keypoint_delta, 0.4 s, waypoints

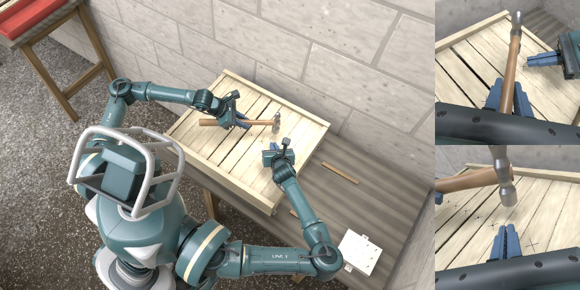R 162 1131 662, -6 54 84, 100 1 6, 3. L 58 1070 729, 72 70 -1, -3 1 -100, 20. Base. Camera 1287, -4 86 51, 100 5 0

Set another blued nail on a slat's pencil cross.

R500506498496500499505500499 L498499500503498520502498479 B500500500
